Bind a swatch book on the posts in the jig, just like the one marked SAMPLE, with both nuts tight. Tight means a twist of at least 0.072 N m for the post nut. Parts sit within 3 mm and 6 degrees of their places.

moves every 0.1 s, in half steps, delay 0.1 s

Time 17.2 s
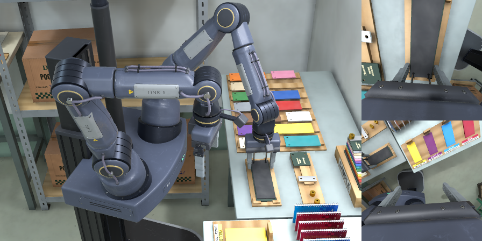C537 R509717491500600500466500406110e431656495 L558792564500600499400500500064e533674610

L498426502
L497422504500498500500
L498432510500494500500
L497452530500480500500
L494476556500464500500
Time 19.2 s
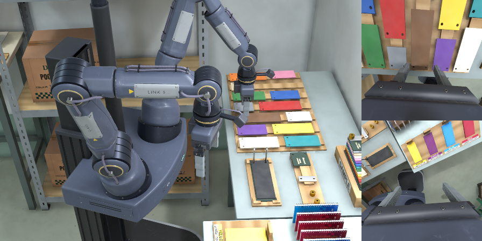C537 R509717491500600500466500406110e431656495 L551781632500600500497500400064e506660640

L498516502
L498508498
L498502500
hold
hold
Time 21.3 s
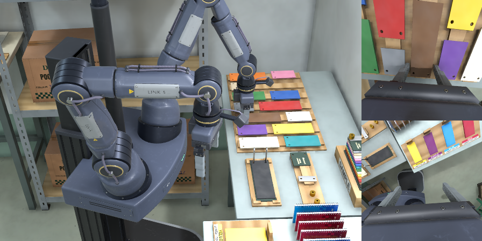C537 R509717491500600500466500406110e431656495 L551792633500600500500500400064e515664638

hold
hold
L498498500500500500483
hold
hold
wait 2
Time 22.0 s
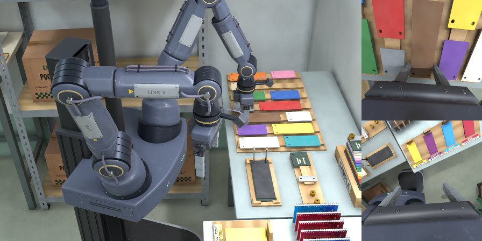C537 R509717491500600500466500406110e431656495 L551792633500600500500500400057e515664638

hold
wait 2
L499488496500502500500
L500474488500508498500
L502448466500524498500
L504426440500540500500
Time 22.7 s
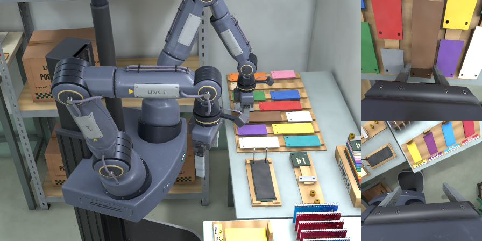C537 R509717491500600500466500406110e431656495 L552788631500600500496500400057e513663638

L506420418500552500500
L506426406500560500500
L506450406500562502500
L507472404498564502500
L507488404498564500500
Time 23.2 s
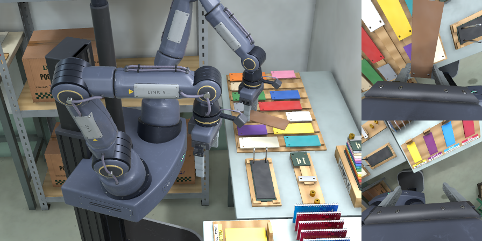C537 R509717491500600500466500406110e431656495 L554771608500600500445500416057e504658637

L507496404500562500500
L507500402500564500500
L507500402498564500500e549518466
L506500406498560500500
L506502410498560500500
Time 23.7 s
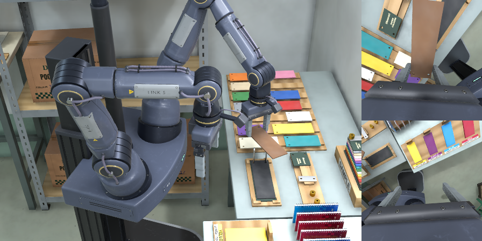C537 R509717491500600500466500406110e431656495 L556770581500600500407500462057e515661628

L506506422498552500500
L505512436498542500500
L503514460498526498500
L499514484498512498500
L497508495
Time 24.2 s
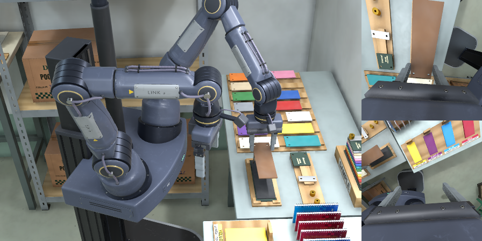C537 R509717491500600500466500406110e431656495 L558773564500600500400500500057e525667618

L498504500
hold
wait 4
L500498502
L499500504502498500500
L499504504
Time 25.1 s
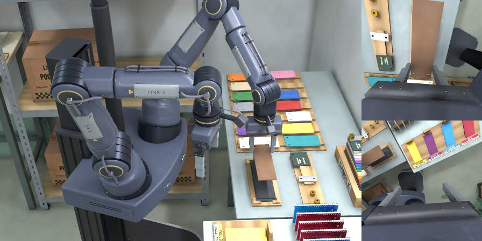C537 R509717491500600500466500406110e431656495 L558774564500600499400500500057e526667617

L498506502
L498506502
hold
hold
hold
L498504500
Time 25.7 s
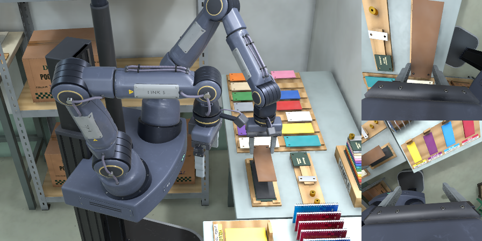C537 R509717491500600500466500406110e431656495 L558775564500600500400500500057e526668617

L498512500
L500526502
L500536502
L500548502
L498544502
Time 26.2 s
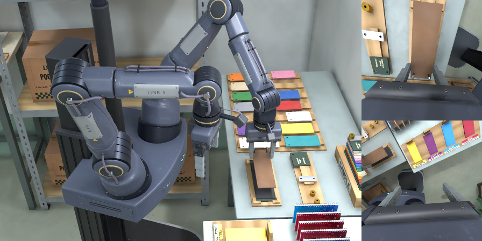C537 R509717491500600500466500406110e431656495 L558782564500600500400500500057e529670614

L498538502
L498534502
L498522500
L500510500500500500510
L500504502500500500507
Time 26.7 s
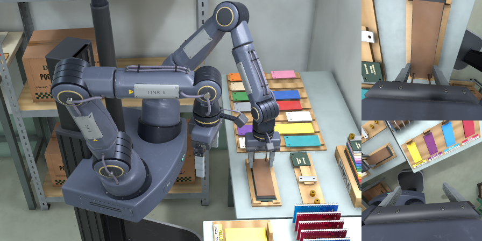C537 R509717491500600500466500406110e431656495 L558791564500600500400500500057e533674611

hold
L498500502
hold
hold
hold
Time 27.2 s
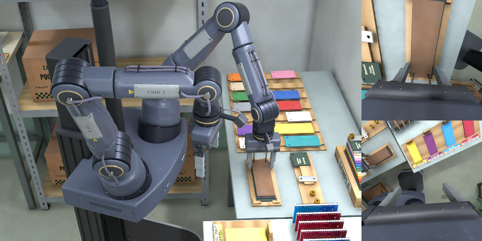C537 R509717491500600500466500406110e431656495 L558792564500600500400500500064e534674610

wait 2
L498488502
L498474502
L498448500
L500426500
L501424506500498500500
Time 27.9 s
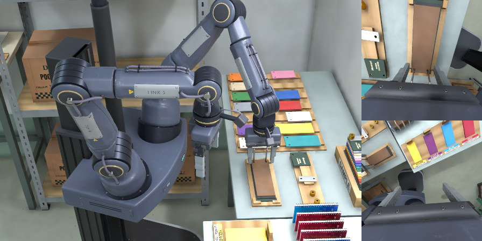C537 R509717491500600500466500406110e431656495 L558784564500600500400500500064e531672613

L501436516500494500500
L509456542500478500500
L514478573500462500500
L519494601500448502500
L524498618500440502500
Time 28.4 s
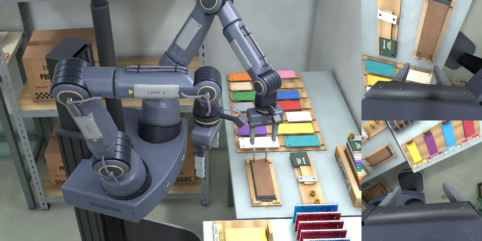C537 R509717491500600500466500406110e431656495 L560771576500600500402500479064e522665623

L525500624500438500500
L525500624502438500500
L525498626502434500500
L525498622500436498500
L525500624500438498500
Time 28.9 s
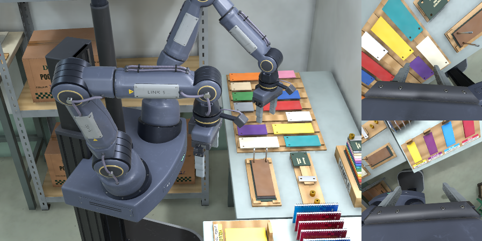C537 R509717491500600500466500406110e431656495 L567771609500600499432499427064e514662635

L525504626502436500500
L523518622502438500500
L524532618500440500500
L521540601500448500500
L514542580502458500500
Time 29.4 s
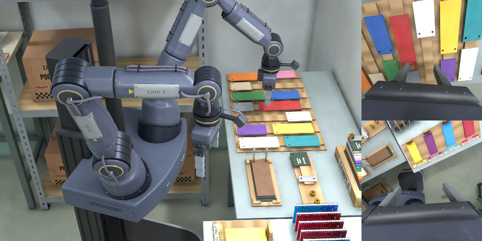C537 R509717491500600500466500406110e431656495 L574777642500600499483499401064e515665641

L508538548502474498500
L502532523500488498500
L501522506
L500516500
L498508498
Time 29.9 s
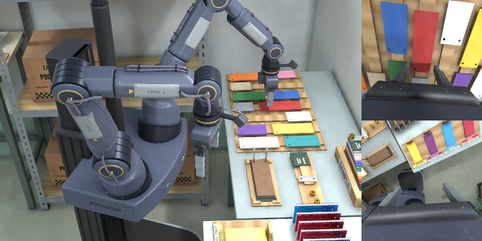C537 R509717491500600500466500406110e431656495 L576786652500600500500500400064e522670643

L498502500
hold
L498498500
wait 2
L498504500
L498512500
L500520500
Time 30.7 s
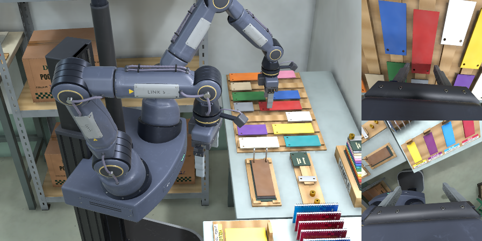C537 R509717491500600500466500406110e431656495 L576787652500600500500500400064e523671643

L500524500
L498518500
L498510500
hold
hold
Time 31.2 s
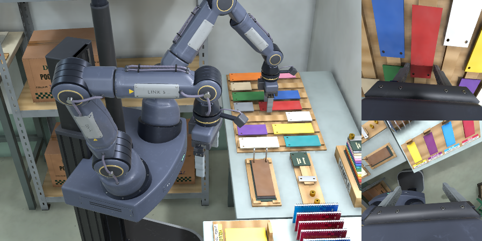C537 R509717491500600500466500406110e431656495 L576792652500600500500500400064e527673644

L498498500500500500483
hold
hold
hold
hold
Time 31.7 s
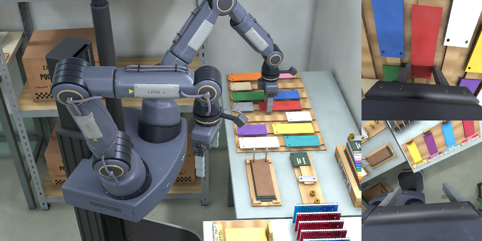C537 R509717491500600500466500406110e431656495 L576792652500600500500500400057e527673644

hold
L497488495500504500500
L495474483500510500500
L490448454500524500500
L483426426500538500500
L475420400500550500500
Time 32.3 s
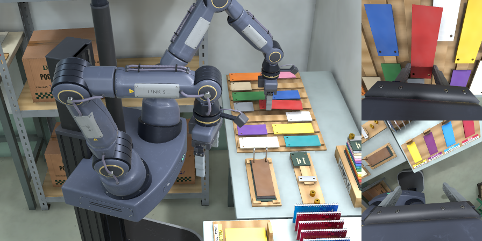C537 R509717491500600500466500406110e431656495 L576786647500600500490500400057e523670642

L472424381500560500500
L471448377500564500500
L472470373500564500500
L471488375500564502500
L471496375500564502500
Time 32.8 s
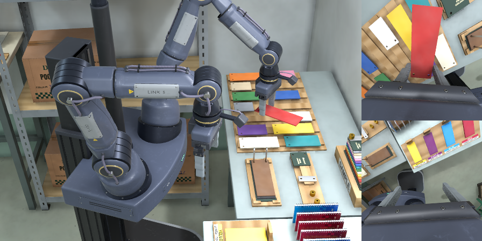C537 R509717491500600500466500406110e431656495 L568770612500600500435501424057e512662637

L471498377498564500500
L472498379498562500500
L472500379498562500500
L474502382498560500500
L477506400498550500500
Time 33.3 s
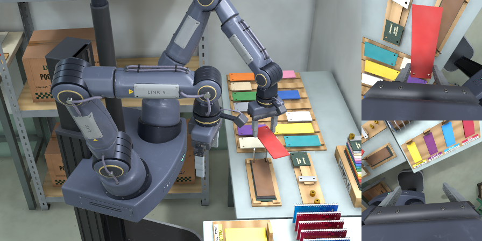C537 R509717491500600500466500406110e431656495 L561770579500600500403500474057e519663626

L481512424500538500500
L488514453500526500500
L494512477498512500500
L497508493498504500500
L498504500
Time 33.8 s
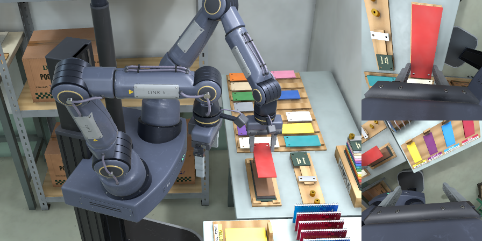C537 R509717491500600500466500406110e431656495 L557773564500600500400500500057e525667617

hold
hold
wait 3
L499500504
hold
hold
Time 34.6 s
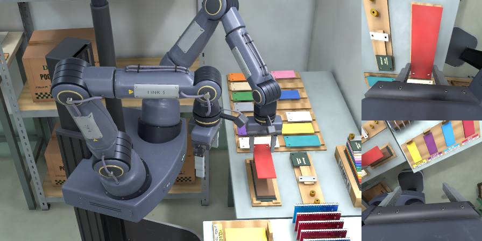C537 R509717491500600500466500406110e431656495 L558774564500600500400500501057e525667617

L498498502
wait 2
L498500502
L498504502
L498506502
L500506500
hold
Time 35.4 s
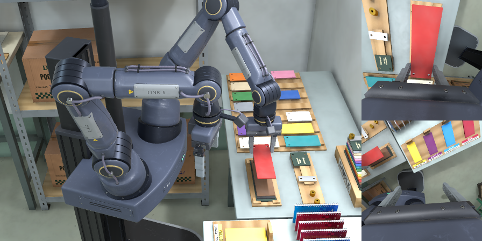C537 R509717491500600500466500406110e431656495 L557775564500600500400500501057e526667616

hold
L498498502
hold
L498500502
L498508500
L500520500
L500534502
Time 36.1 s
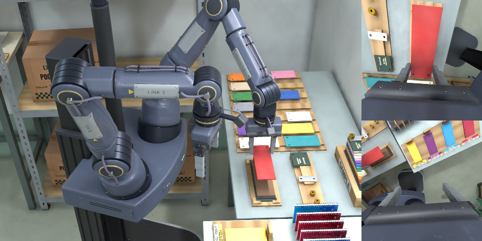C537 R509717491500600500466500406110e431656495 L557776564500600500400500501057e526668616

L498546502
L498550502
L498546502
L498530502
L498518502500500500510
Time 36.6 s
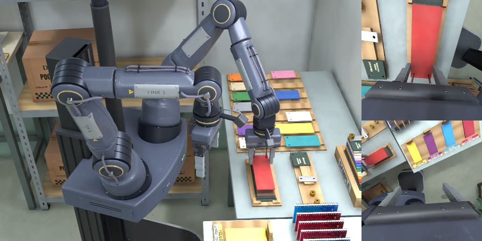C537 R509717491500600500466500406110e431656495 L557788564500600500400500501057e532672611

L500506502500500500507
hold
hold
L498500500
hold
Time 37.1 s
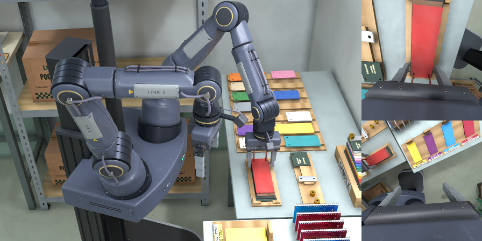C537 R509717491500600500466500406110e431656495 L558791564500600500400500501067e533674610

hold
hold
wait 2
L498486502
L498472502
L498446500
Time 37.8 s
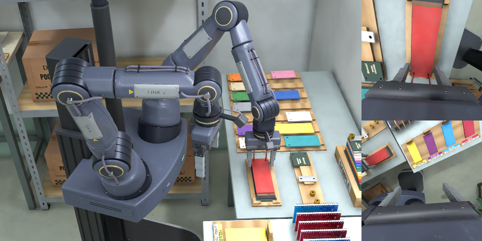C537 R509717491500600500466500406110e431656495 L557789564500600500400500501064e533673611

L500426502
L498426510500496500500
L498442524500492500500
L496466556500482500500
L496484591500472500500
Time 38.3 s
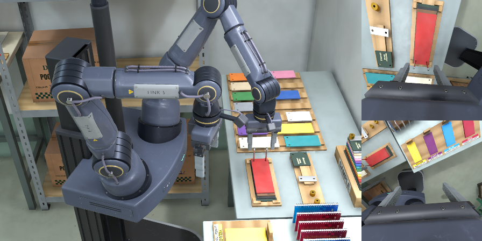C537 R509717491500600500466500406110e431656495 L557772568500600500400500496064e524666618

L494494617500464500500
L493498633500458500500
L492500637500458500500
L493500635500458500500
L492500637502456500500
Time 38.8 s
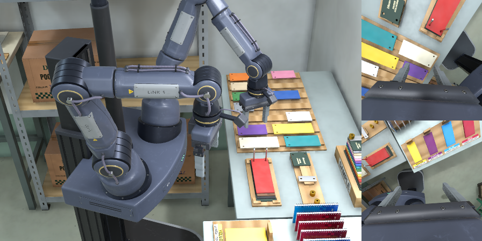C537 R509717491500600500466500406110e431656495 L556772601500600499408500461064e511661634

L492498637502456500500
L493498635502458500500
L492498637500458500500
L493500635500458500500
L494498637502458500500
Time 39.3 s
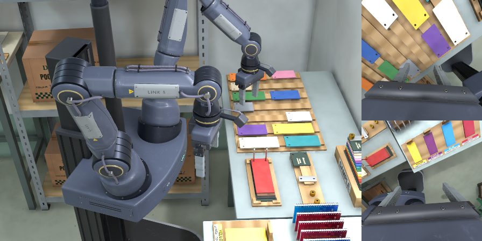C537 R509717491500600500466500406110e431656495 L554771638500600499431499428064e499658643

L494498637502458500500
L492500637502458500500
L492502637502456500500
L493504633502458500500
L493516635502458500500
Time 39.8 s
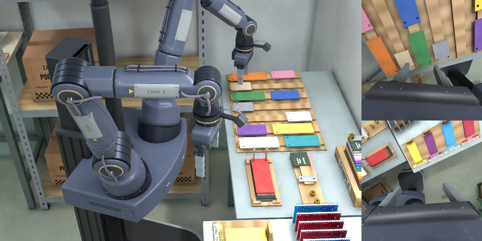C537 R509717491500600500466500406110e431656495 L553772676500600500466500406064e501660647

L494530629500460498500
L495538611500464498500
L495542588502472500500
L496540556502482500500
L497534526502492498500
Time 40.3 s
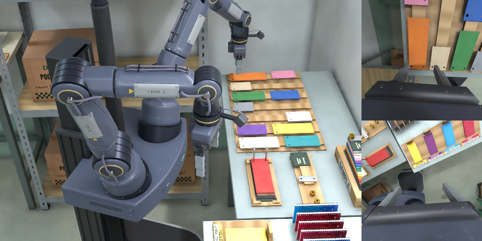C537 R509717491500600500466500406110e431656495 L552781705499600500497500400064e514671657

L499524508
L498516500
L498510498500500500500
hold
hold
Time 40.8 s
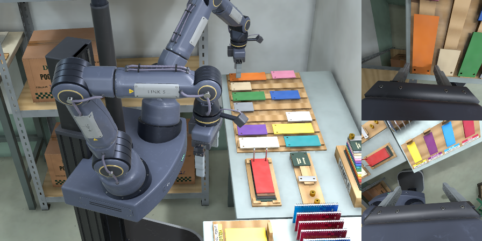C537 R509717491500600500466500406110e431656495 L552787707500600500499500400064e517676660

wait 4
L496498497
L497498495
hold
hold
hold
L498504502
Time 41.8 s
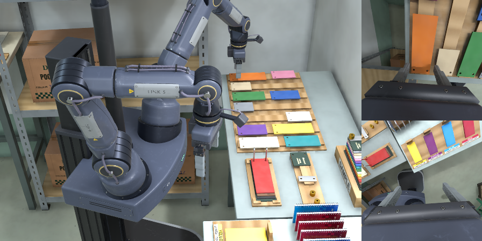C537 R509717491500600500466500406110e431656495 L551787707500600500499500400064e517675660

L500510502
L500518500
L500524498
L498518498
L498510500
